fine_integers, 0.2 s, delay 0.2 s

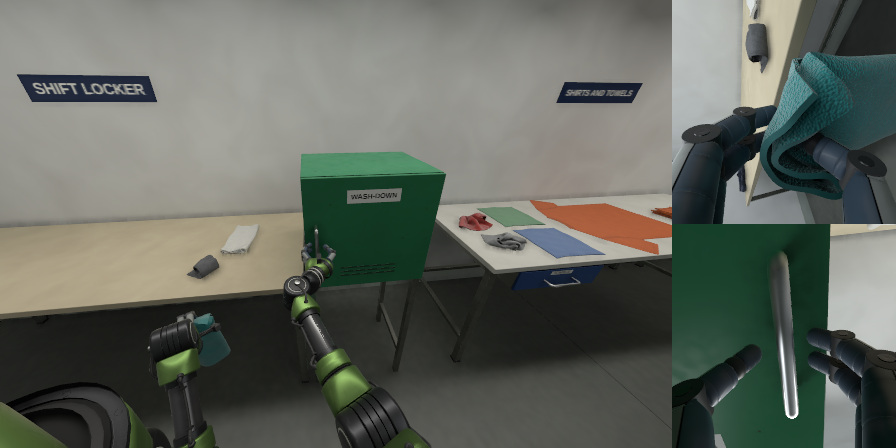R 758 309 1020, 91 42 -2, -42 91 0, 39, tips 0 -28 145, 12 28 146, -12 28 147. L 436 623 871, 60 71 -35, -22 -27 -94, 5, tips 0 10 142, 12 -13 145, -12 -12 145. Base. Head 18 28. Camera 120 31 1492, 84 27 -47, 31 -95 0
75760,30909,101971,-3436,15598,3372,3886,0,-2807,14538,1152,2781,14624,-1151,2795,14665,43647,62345,87081,-18413,6684,-4703,531,0,1015,14248,1151,-1252,14537,-1152,-1200,14496,0,0,0,3144,4885

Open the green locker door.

76111,31072,101925,-3444,15622,3384,3769,0,-2691,14575,1152,2564,14678,-1151,2554,14701,43627,62331,87095,-18408,6692,-4701,0,0,205,13920,1151,-430,14215,-1151,-510,14218,0,-5,0,3144,4889
